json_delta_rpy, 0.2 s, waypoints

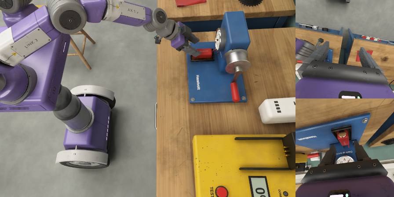R 703 80 955, 71 0 -71, 0 100 1, 58. L 485 237 1161, 0 0 -100, 0 100 0, 94. Camera 593 -517 1698, -10 44 -89, 99 2 -10

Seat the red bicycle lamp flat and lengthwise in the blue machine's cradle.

{"right": {"position": {"x": -34.0, "y": 0.3, "z": 31.0}, "rotation": {"roll": 0.0, "pitch": 0.1, "yaw": -0.1}}, "left": {"position": {"x": -0.4, "y": 0.1, "z": 0.2}}}
